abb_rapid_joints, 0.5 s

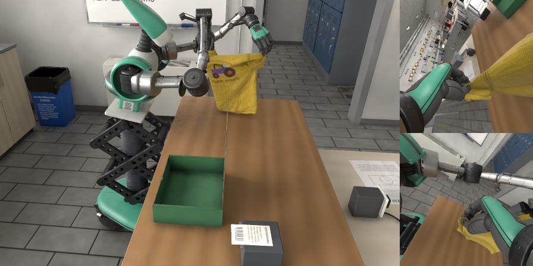R joints 103 16 -46 105 102 -96 14, 343 63 1148, -11 -1 -99, 14 99 -2, 0, tips 18 43 123, 21 57 126, 5 56 126, -13 49 122, -28 51 110. L joints 105 26 -51 70 85 -81 -39, 647 72 1150, 40 0 -92, -24 97 -10, 0, tips 16 -46 122, 20 -58 126, 4 -55 124, -13 -51 122, -28 -53 110. Torso joints 180. Base. Camera 484 -1538 1597, -8 87 -49, 100 9 1
T_ROB_R: MoveAbsJ [103.0,16.1,-46.1,104.7,102.2,-96.0,14.0], vmax, fine, tool0;
T_ROB_R: g_MoveTo 0.0;
T_ROB_R: Set_thumb [17.6,43.1,122.5];
T_ROB_R: Set_index [21.1,57.5,126.0];
T_ROB_R: Set_middle [4.9,55.9,125.6];
T_ROB_R: Set_ring [-12.9,49.4,122.0];
T_ROB_R: Set_little [-27.7,51.1,109.5];
T_ROB_L: MoveAbsJ [105.2,25.6,-51.5,70.1,85.0,-80.8,-39.5], vmax, fine, tool0;
T_ROB_L: g_MoveTo 0.0;
T_ROB_L: Set_thumb [15.6,-45.7,121.6];
T_ROB_L: Set_index [20.0,-57.9,125.6];
T_ROB_L: Set_middle [4.3,-54.9,124.3];
T_ROB_L: Set_ring [-12.7,-51.0,121.7];
T_ROB_L: Set_little [-27.9,-53.4,109.7];
Set_torso [179.9];
Set_base [0.0,0.0,0.0];

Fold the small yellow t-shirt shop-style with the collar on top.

T_ROB_R: MoveAbsJ [114.4,10.8,-50.1,91.1,108.1,-94.5,11.3], vmax, fine, tool0;
T_ROB_R: Set_thumb [21.1,79.2,100.2];
T_ROB_R: Set_index [19.3,31.6,113.7];
T_ROB_R: Set_middle [5.0,41.8,118.3];
T_ROB_R: Set_ring [-12.9,49.6,121.1];
T_ROB_R: Set_little [-27.6,51.5,109.5];
T_ROB_L: MoveAbsJ [110.8,25.4,-49.6,64.2,86.0,-84.2,-44.2], vmax, fine, tool0;
T_ROB_L: Set_thumb [20.6,-78.9,100.4];
T_ROB_L: Set_index [19.7,-33.8,114.0];
T_ROB_L: Set_middle [4.9,-45.0,119.2];
T_ROB_L: Set_ring [-12.7,-51.6,121.7];
T_ROB_L: Set_little [-27.9,-52.4,109.7];
Set_torso [181.1];
